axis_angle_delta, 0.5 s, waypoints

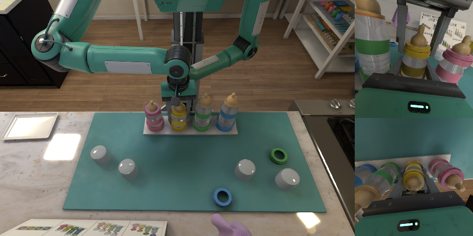R 450 -42 112, 0 -1 -100, 10 -99 1, 58. L 455 -42 68, 100 -2 -3, -2 -100 1, 58. Base. Camera 905 -28 668, -60 -3 -80, -2 100 -2

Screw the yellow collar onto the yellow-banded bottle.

right position: 0.1 0.1 0.0; rotation: 0.01 0.00 -1.00 58.9; gripper: 5.3
left position: 0.0 0.0 0.0; rotation: 0.52 -0.23 0.82 0.8; gripper: 5.0
base: 0.0 0.0 0.0
